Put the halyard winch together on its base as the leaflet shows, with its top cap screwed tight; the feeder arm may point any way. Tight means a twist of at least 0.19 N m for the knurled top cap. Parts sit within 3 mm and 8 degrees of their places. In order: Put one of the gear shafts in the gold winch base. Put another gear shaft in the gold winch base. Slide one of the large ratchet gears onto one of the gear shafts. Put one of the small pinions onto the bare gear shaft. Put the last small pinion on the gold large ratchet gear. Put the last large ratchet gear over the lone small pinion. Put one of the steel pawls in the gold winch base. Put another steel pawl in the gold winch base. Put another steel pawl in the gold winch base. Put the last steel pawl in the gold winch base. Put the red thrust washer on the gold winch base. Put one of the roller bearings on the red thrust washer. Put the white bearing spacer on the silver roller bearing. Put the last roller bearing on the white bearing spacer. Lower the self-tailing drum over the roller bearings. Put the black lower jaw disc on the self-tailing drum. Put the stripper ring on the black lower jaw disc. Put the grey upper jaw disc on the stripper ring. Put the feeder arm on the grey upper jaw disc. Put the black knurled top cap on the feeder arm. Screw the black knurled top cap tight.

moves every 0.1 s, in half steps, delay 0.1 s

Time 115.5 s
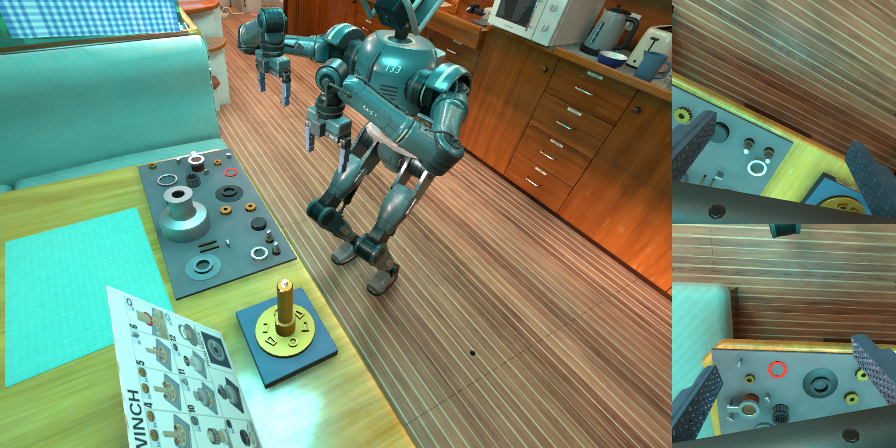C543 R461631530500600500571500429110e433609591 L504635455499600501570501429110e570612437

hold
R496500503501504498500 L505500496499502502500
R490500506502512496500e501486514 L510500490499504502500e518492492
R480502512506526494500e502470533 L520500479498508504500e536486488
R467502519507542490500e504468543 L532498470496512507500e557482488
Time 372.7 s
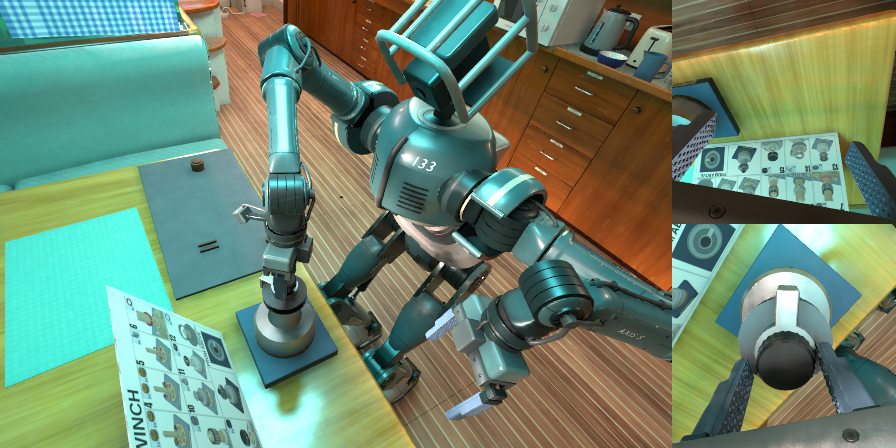C543 R489647362500600500507500600055e482564432 L552634316466594498507501400110e640610321

R500500504501388503500
R499500502501388503500
R499502502500388500500
R496502503500388500500
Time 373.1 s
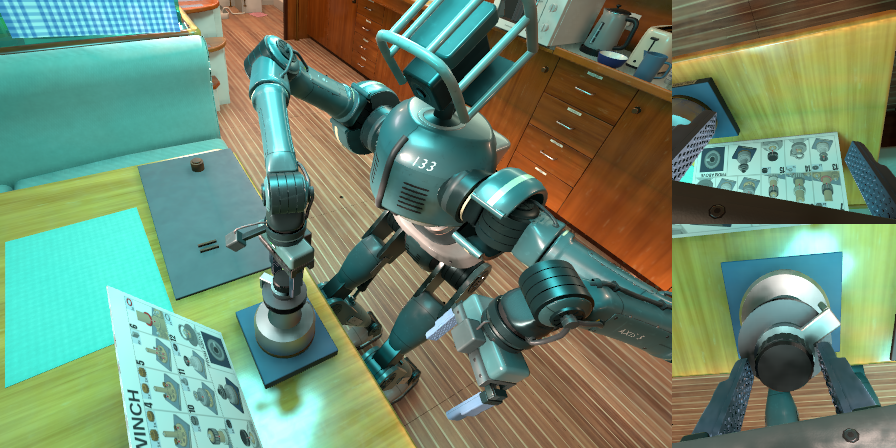C543 R489646362500600500430500572055e474570433 L552634316466594498507501400110e640610321

R496500503501390503500
R497500501501388503500e485522503
R497502501500388500500
R497502501500388500500
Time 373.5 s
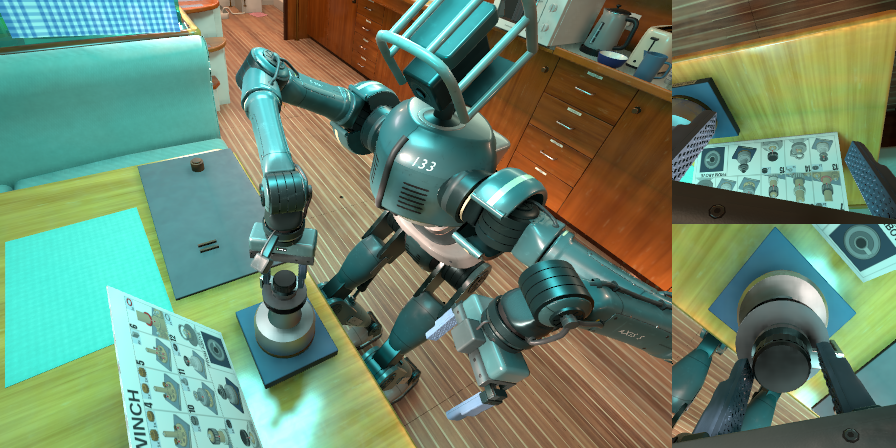C543 R488647363500600500400500496055e470576434 L552634316466594498507501400110e640610321

R496500498501390503500
R497500496501390503500
R499500497500388500500e492518498
R498500499500388500500
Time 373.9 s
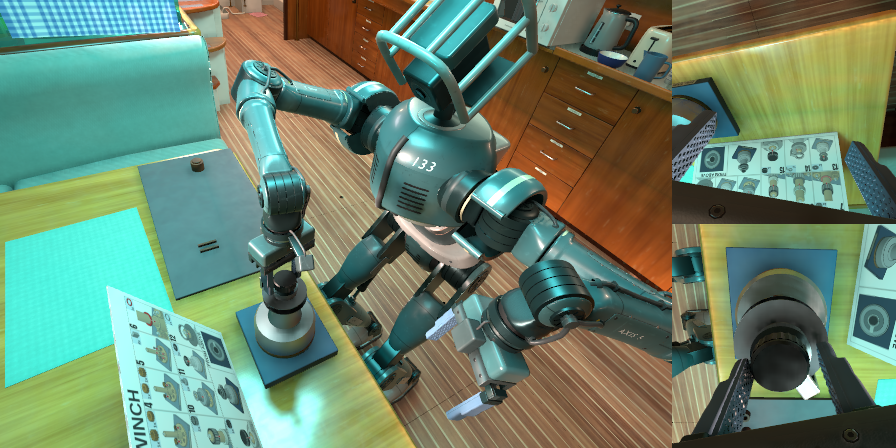C543 R488647362500600500436500423055e466582434 L552634316466594498507501400110e640610320

R499500497501388503500
R500500496502388501500
R500500496502388501500
R499502497500388500500
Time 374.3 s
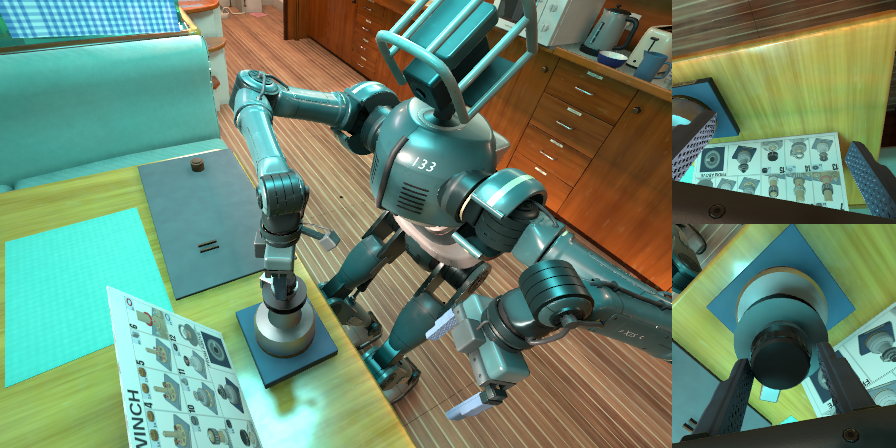C543 R488646362500600500514500401055e465586434 L552634316466594498507501400110e640610320

R501500498500388500500e496514498
R503500499500410500500
R503500499499452502500
hold
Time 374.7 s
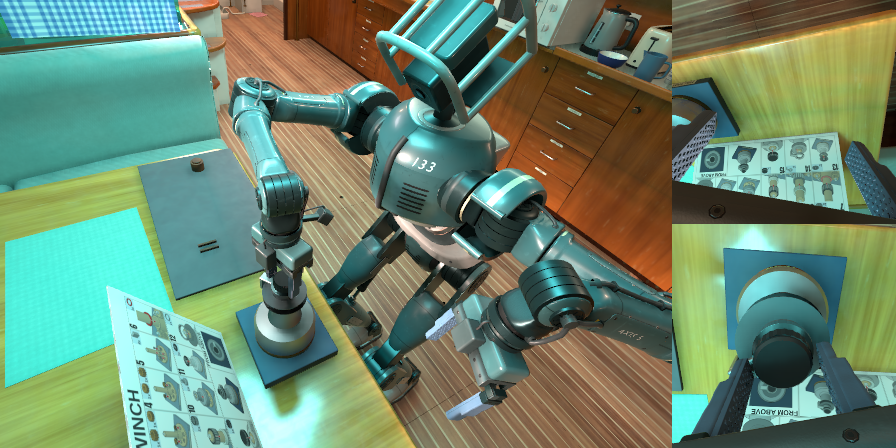C543 R488646361501600500576499434055e464590433 L552634316466594498507501400110e640610320

hold
R500500500500502500460
R500500500500502500460
R500500500500500500460
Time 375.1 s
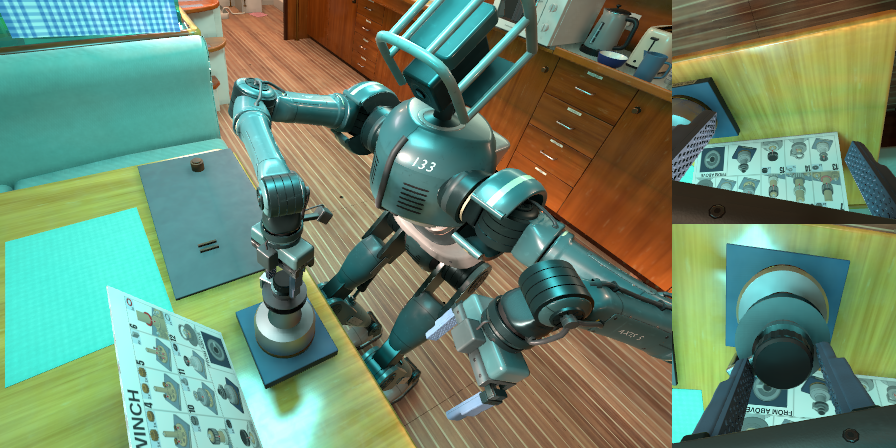C543 R488647361500600499577500436050e464590433 L552634316466594498507501400110e640610320

R500500500500500500460
R500500500500500500490
R500500500500500500490
R500500500500520500490
R497500501501560498500
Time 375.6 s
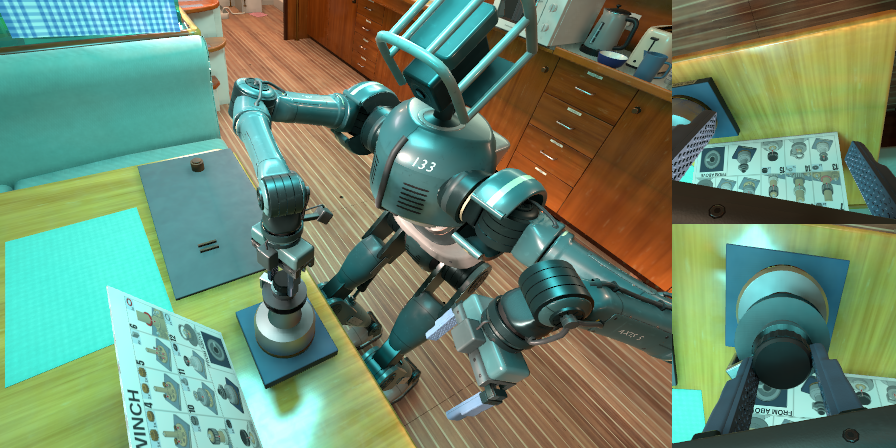C543 R488647361500600499576500434044e464590433 L552634316466594498507501400110e640610320

R497500501501592498500
R499500502500604500500
R499500502498606499500e506474506
R499498502498606499500
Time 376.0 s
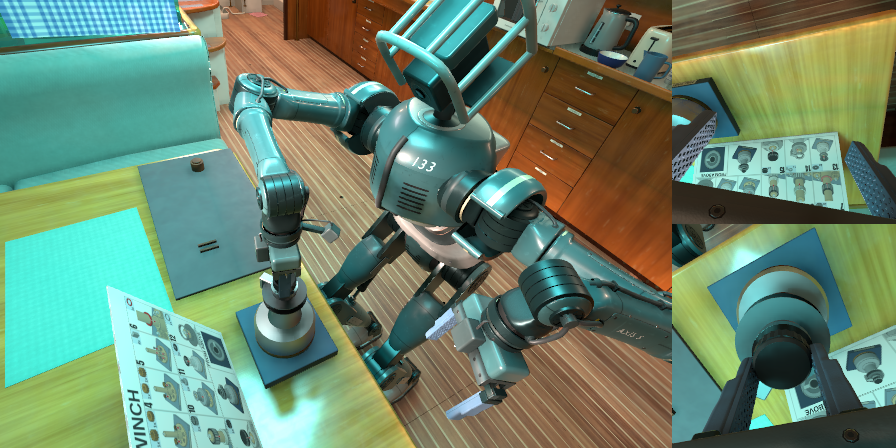C543 R488647362500600500518500402044e464588433 L552634316466594498507501400110e640610320

R500498500498606499500
R500498500498604499500
R501498498498604499500
R501498498498606499500
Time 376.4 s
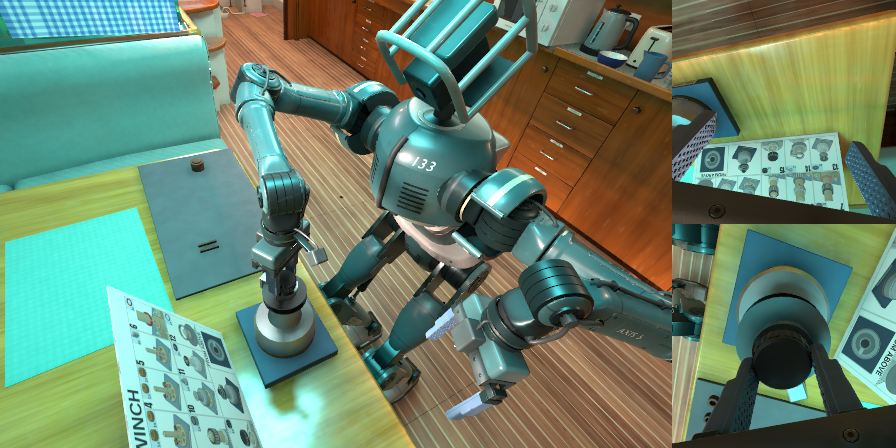C543 R488647363500600501444500417044e466583434 L552634316466594498507501400110e640610320

R502498496498606499500e512474502
R502498496496606498500
R501498494496606498500
R501498494498606499500
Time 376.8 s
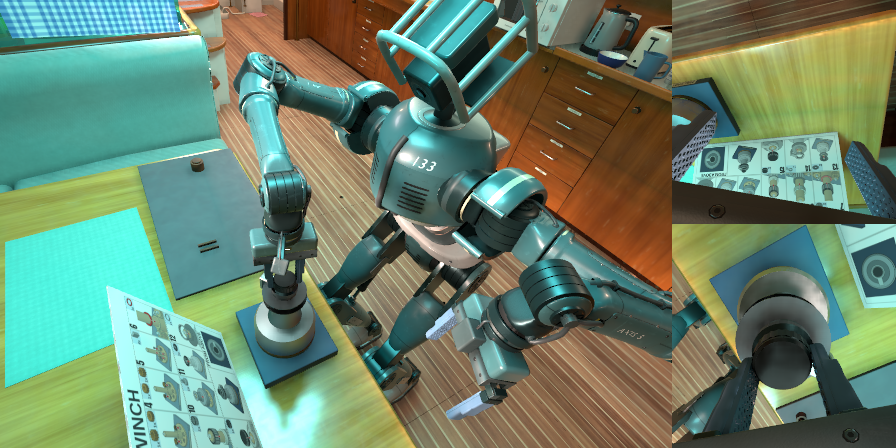C543 R489647364500600500402500482044e468578435 L552634316466594498507501400110e640610321

R499496493498606499500
R499496493498606499500e522470498
R498496492497606501500
R498496492497606501500
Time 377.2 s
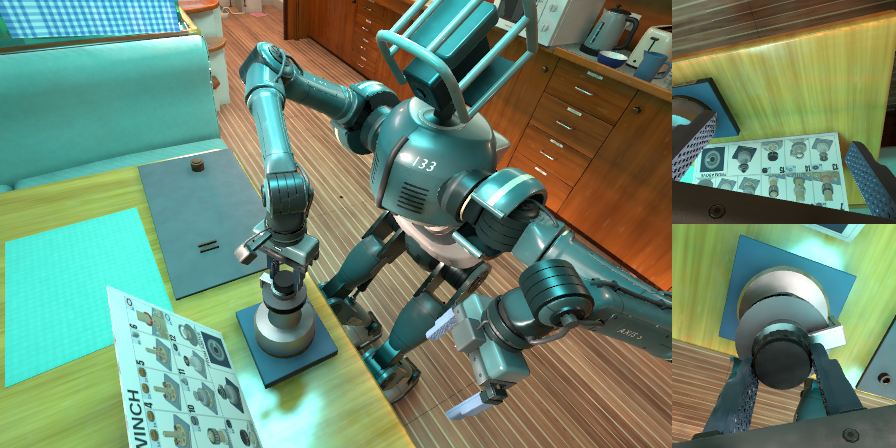C543 R490647363500600501418500557044e472573434 L552634316466594498507501400110e640610320

R498496492497606501500
R496496491497606501500
R496496491497606501500e530472496
R495496493497606501500e534470496
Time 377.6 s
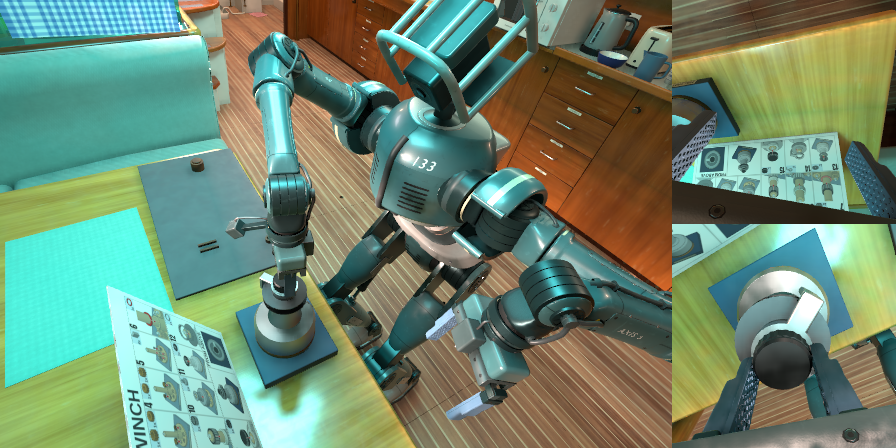C543 R490647363501600501483499598044e477568433 L552634316466594498507501400110e640610321

R495494493497606501500e534472496
R493494492497606501500e535474494
R492494493497604501500
R494494494497604501500
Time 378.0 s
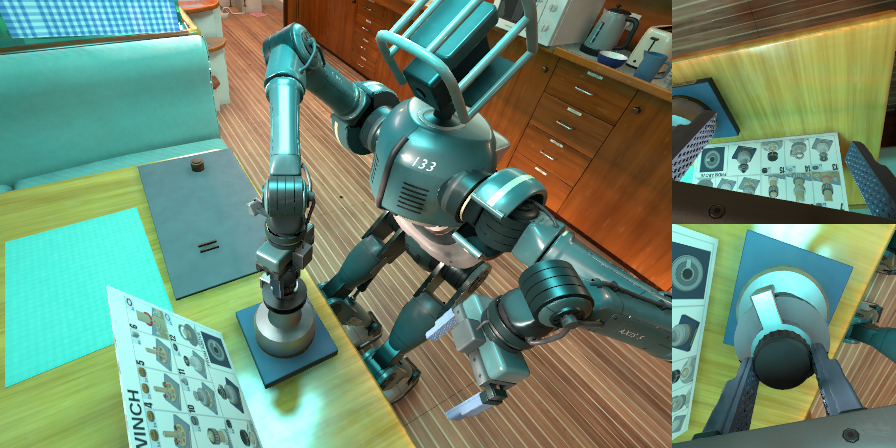C543 R490647362501600501558499582044e484563431 L552634316466594498507501400110e640610320

R493494496497606501500
R493494496497606501500
R493494496497586501500
R495494497497544501500
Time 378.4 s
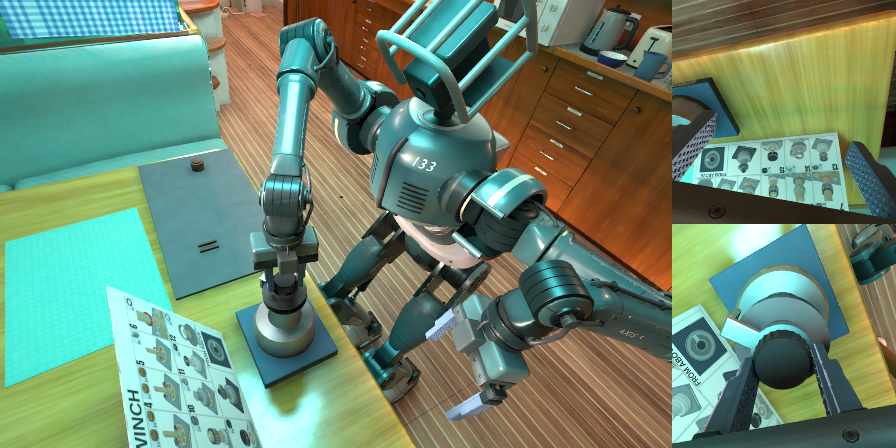C543 R489647361501600500598499519044e491559429 L552634316466594498507501400110e640610320

R496494498499512502500
hold
hold
R496492498499500502515
R496492498499500502511
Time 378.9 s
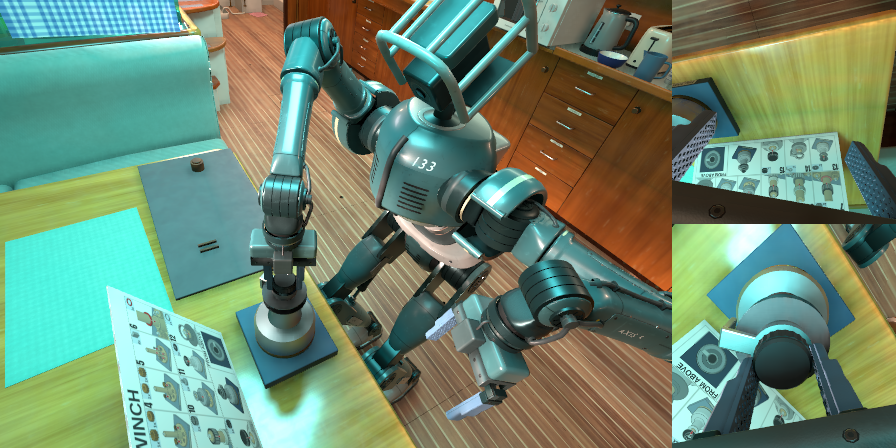C543 R489647361501600500600499507044e493558428 L552634316466594498507501400110e640610320

hold
hold
R503502499500492500500
R503504499500478500500
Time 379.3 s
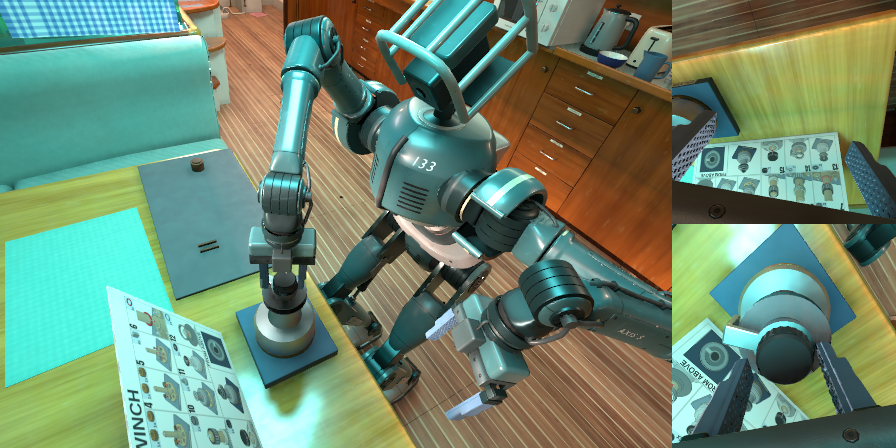C543 R488646361500600500600500506055e494557429 L552634316466594498507501400110e640610321

R502504501500452500500
R502502501500420500500
R501500503501398503500
R503500504501390503500
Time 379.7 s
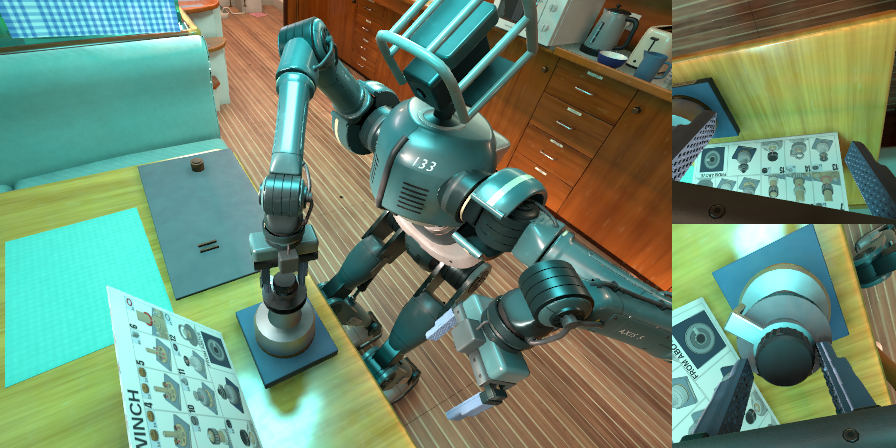C543 R489647361501600500591500541055e490559430 L552634316466594498507501400110e640610321

R503500504501388503500
R501500503502388501500e468520508
R501500503500388500500
R501502503500388500500
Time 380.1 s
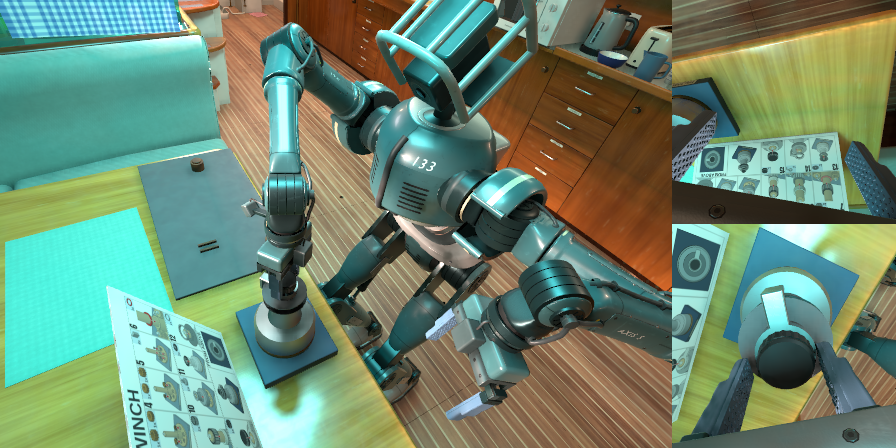C543 R489647362500600500530500595055e482564432 L552634316466594498507501400110e640610321

R498502504501388503500
R498500504501390503500
R498500504500390500500
R498500504500390500500
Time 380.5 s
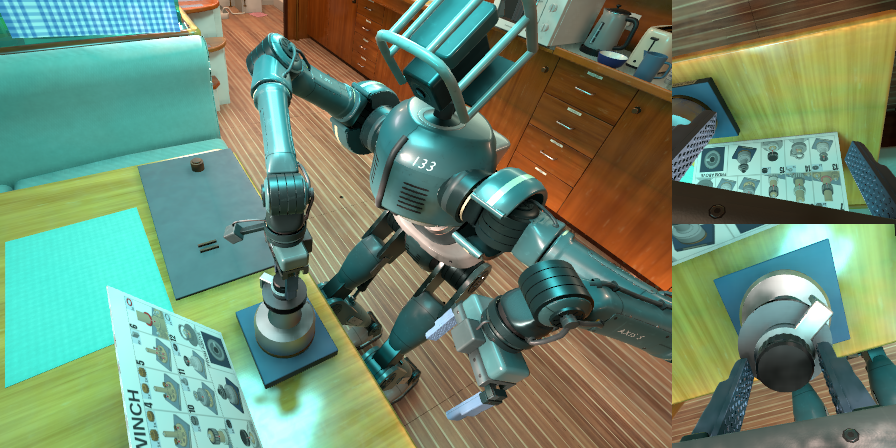C543 R489647362500600500449500586055e475569433 L552634316466594498507501400110e640610321

R497502501499388502500e482522504
R497500501501388503500
R497500501501388503500
R496500500500388500500
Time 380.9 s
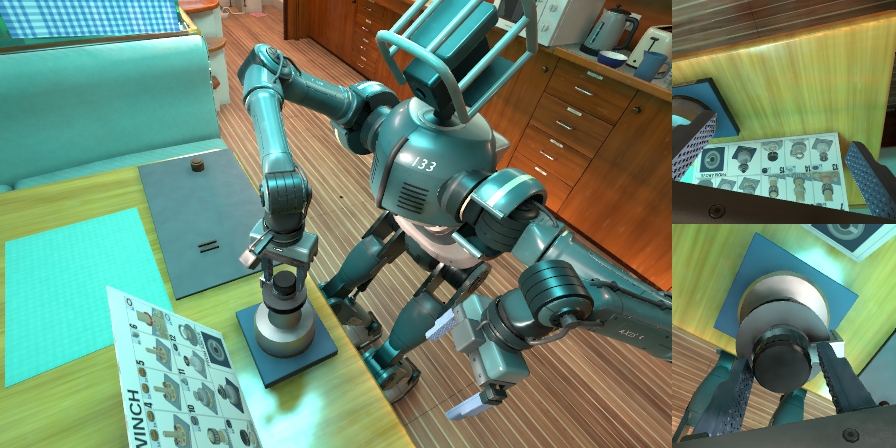C543 R489647363500600500402500521055e470575434 L552634316466594498507501400110e640610321

R497502501500388500500
R498502499502388501500
R499500497501390503500e493520496
R497500496499390502500
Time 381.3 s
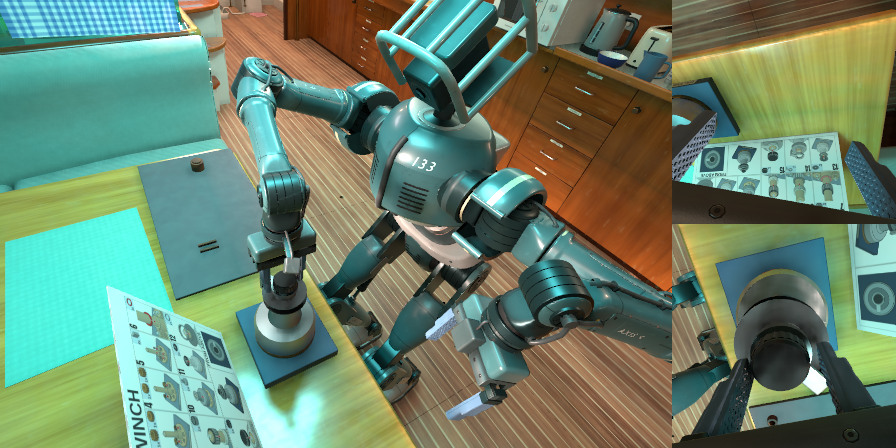C543 R488647363500600500419500441055e466581434 L552634316466594498507501400110e640610320

R499500497500388500500
R499500497502388501500
R499500497501388503500e496516495
R499500497499388502500
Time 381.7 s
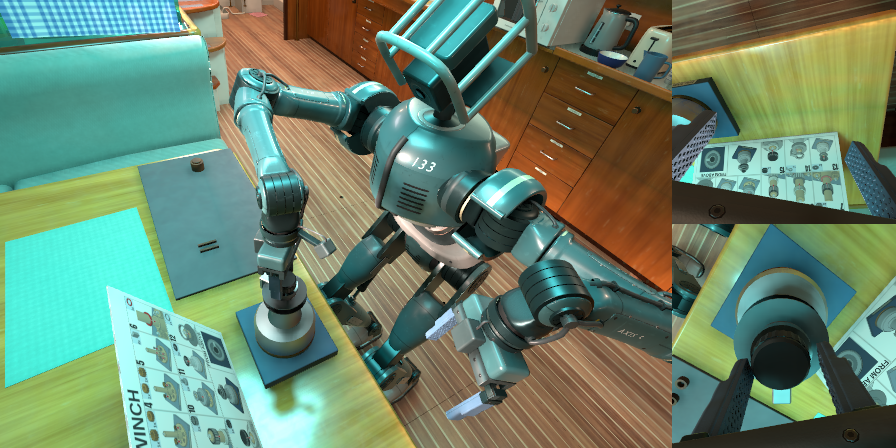C543 R488647362500600500489500401055e465586434 L552634316466594498507501400110e640610320

R502502496500388500500
R502502496502388501500
R503500499502410501500
R500500500500452500500
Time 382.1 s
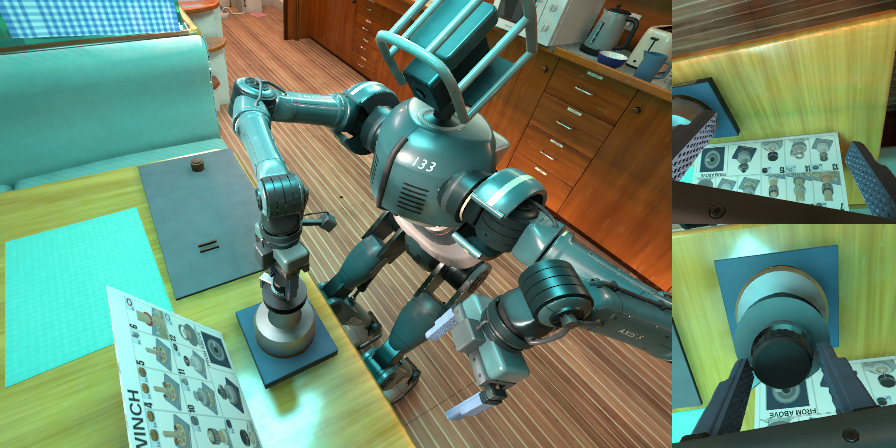C543 R488647361500600500567499426055e464590433 L552634316466594498507501400110e640610320

R500500500
hold
R500500500500502500460
R500500500500502500460
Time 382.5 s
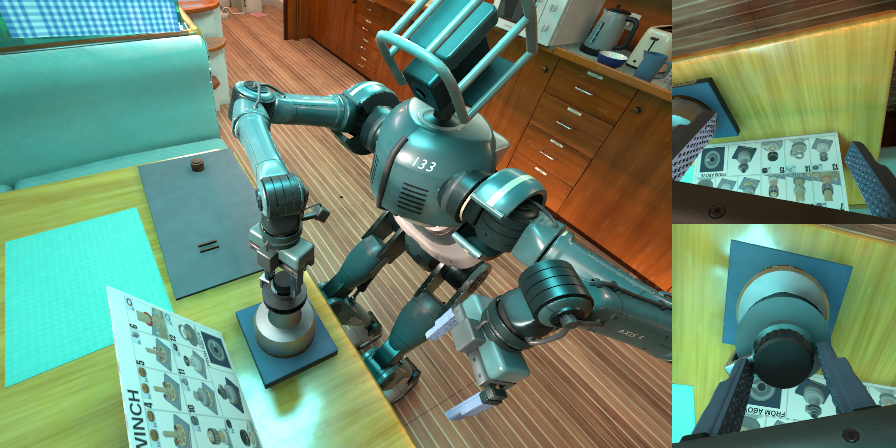C543 R488647361501600500581499442055e463591433 L552634316466594498507501400110e640610320

R500500500500500500460
R500500500501500503460
R500500500499500502490
R500500500500500500490
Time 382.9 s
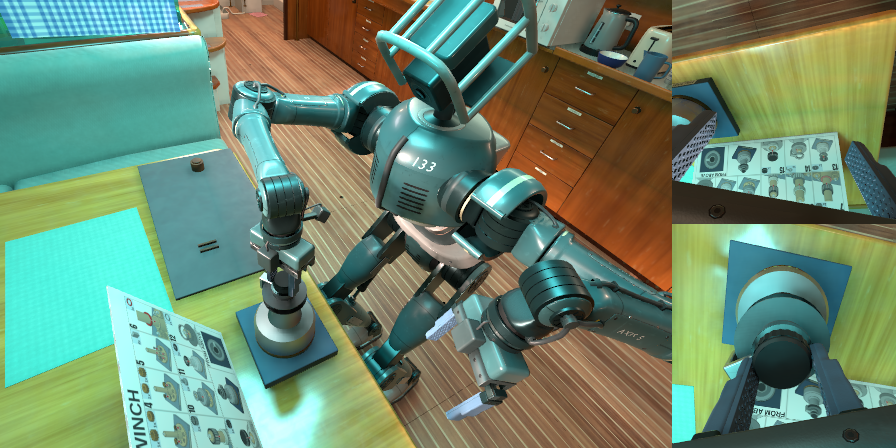C543 R488647361500600500581499441045e463591433 L552634316466594498507501400110e640610320

R499500502500520500490e503490499
R497500501500562500500
R498500504501596498500
R498500504501608498500
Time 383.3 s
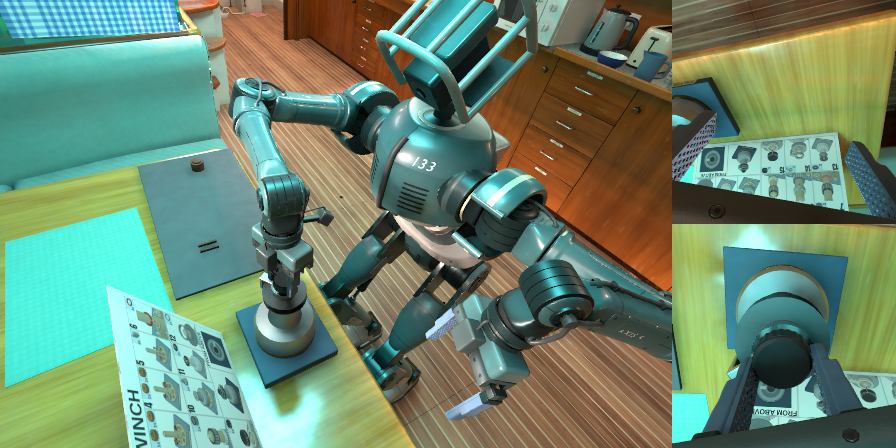C543 R488647361500600500567500426044e464589433 L552634316466594498507501400110e640610320

R499498502501610498500e507478504
R499498502498608499500
R502498501498608499500
R502498501498608499500
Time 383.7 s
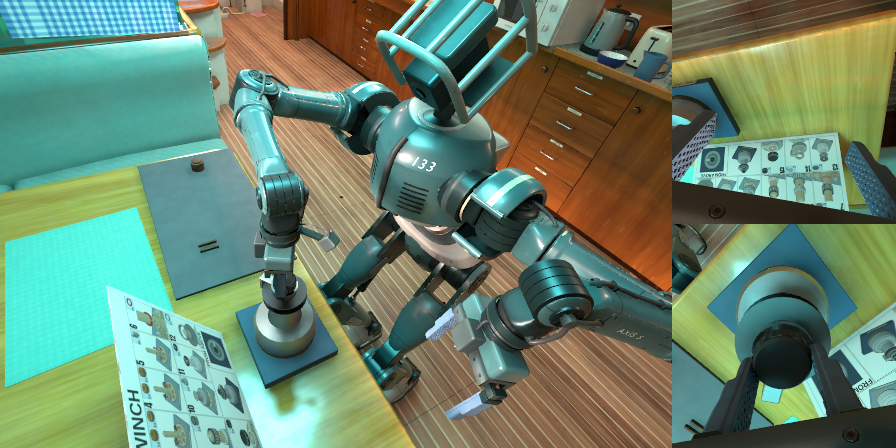C543 R488647362500600500493500400044e465585434 L552634316466594498507501400110e640610320

R503498499498610499500
R502498496498610499500e511476501
R502498496498610499500
R503498495496608498500
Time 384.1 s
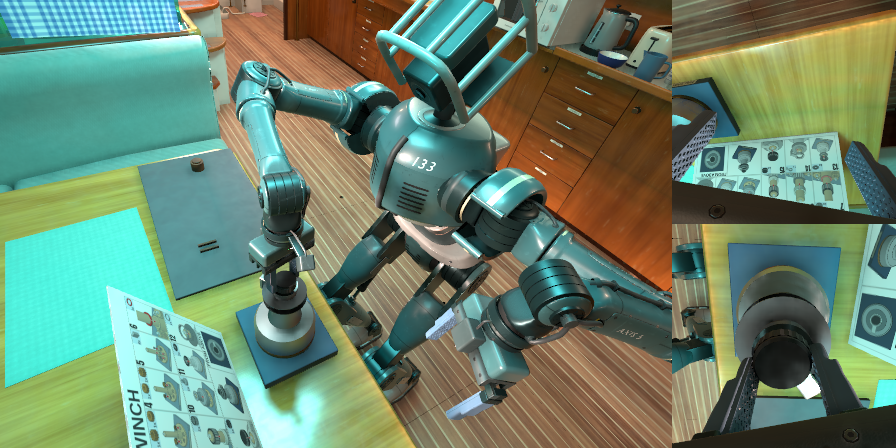C543 R488647363500600501422500437044e466581434 L552634316466594498507500400110e640610320

R501498494496608498500e515472501
R501496494496608498500
R499496493496610498500
R500496491496610498500
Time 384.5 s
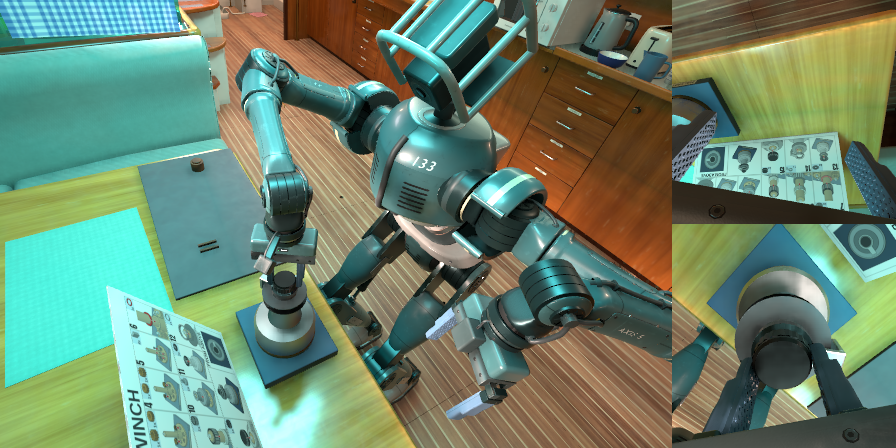C543 R489647364500600501401500512044e470576434 L552634316466594498507501400110e640610321

R499496490496610498500
R499496490496608500500
R496496491496608500500e529468497
R496496491496610500500
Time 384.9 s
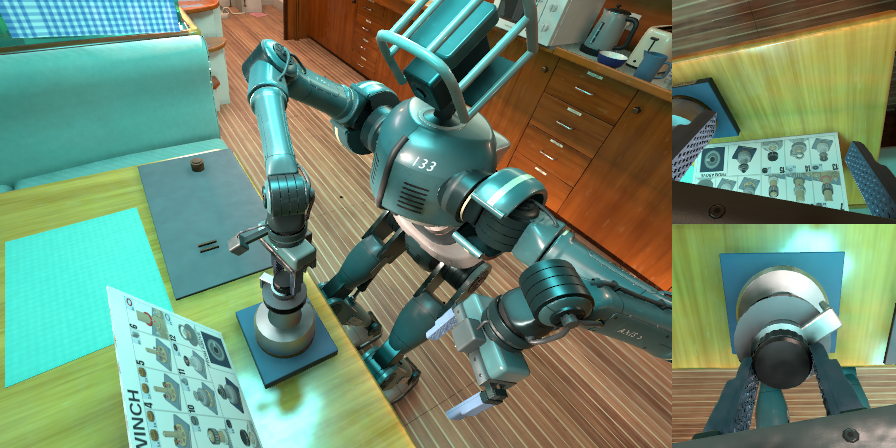C543 R490647363500600501441499581044e474571433 L552634316466594498507501400110e640610321

R494494490496610500500
R493494492497610501500
R493494492497610501500
R492494493497608501500
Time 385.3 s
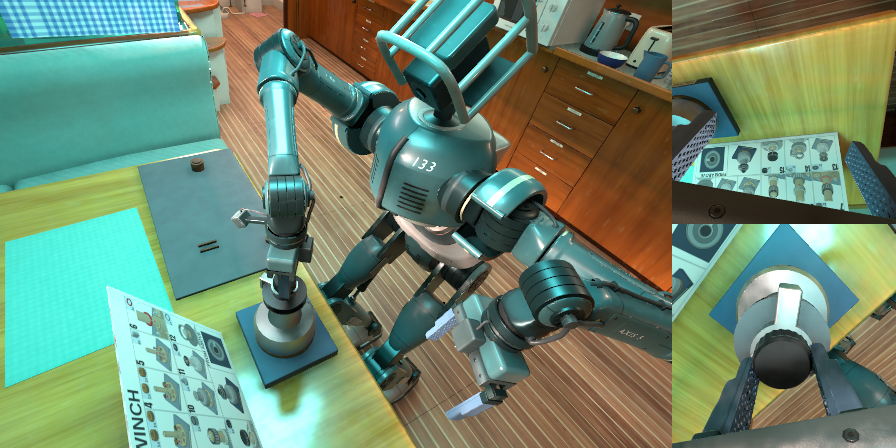C543 R490648362501600501518499598044e480565432 L552634316466594498507501400110e640610320

R492494493497608501500
R491494495499608502500
R493494496499604502500
R493492496499594502500
